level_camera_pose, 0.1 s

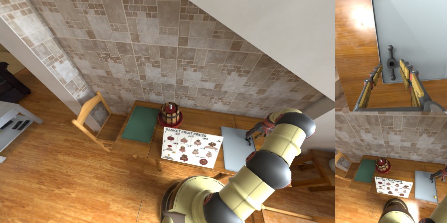R 735 940 451, -1 100 -1, -97 0 24, 56. Base. Camera 1750, 0 79 61, 100 0 0
R684735363499600499403500524056 B500500500

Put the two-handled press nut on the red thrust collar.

hold
